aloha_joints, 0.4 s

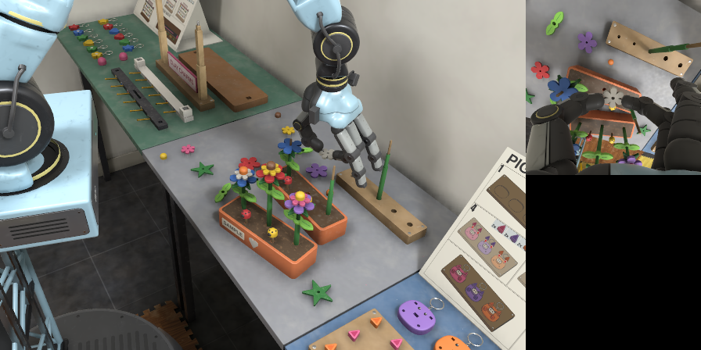R joints -18 30 -15 119 23 29 38, 641 67 156, 8 6 -99, 60 -80 0, 26, tips 0 -26 158, 30 102 173, 0 23 160, -30 100 174. Torso joints 497. Camera 276 -736 794, 21 75 -63, 97 -25 2
[-0.314, 0.522, -0.270, 2.080, 0.401, 0.499, 0.671, 0.17, 0.000, -0.026, 0.158, 0.030, 0.102, 0.173, 0.000, 0.023, 0.160, -0.030, 0.100, 0.174, 0.497]

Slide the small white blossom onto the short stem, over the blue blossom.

[-0.275, 0.473, -0.182, 2.111, 0.341, 0.519, 0.463, 0.07, 0.000, -0.023, 0.156, 0.030, 0.101, 0.173, 0.000, 0.018, 0.158, -0.030, 0.100, 0.174, 0.497]
